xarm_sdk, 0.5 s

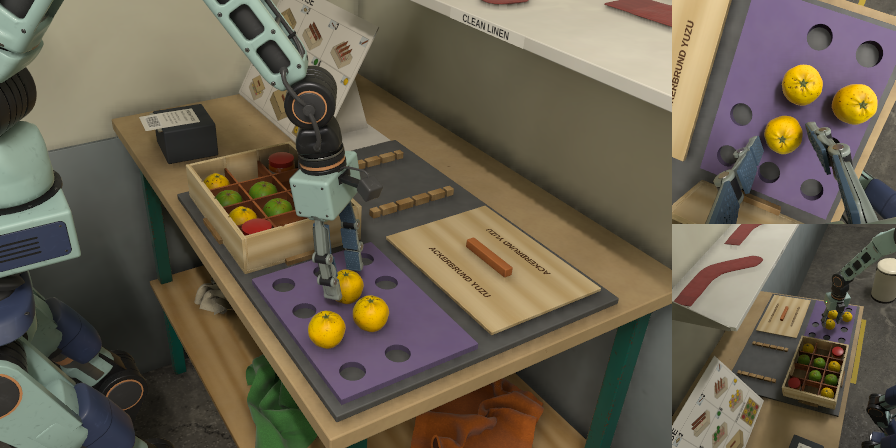R 440 -274 67, 13 -8 -99, -81 -59 -6, 63. Base. Camera 27 -1028 700, 40 74 -54, 88 -47 0
arm.set_servo_cartesian([440.1, -274.4, 67.4, -176.8, -8.0, -54.6])
arm.set_gripper_position(387)
base.move(0.0, 0.0, 0.0)

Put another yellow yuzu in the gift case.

arm.set_servo_cartesian([439.4, -274.5, 65.5, -176.8, -8.5, -54.5])
arm.set_gripper_position(270)
base.move(0.0, -0.2, 0.0)
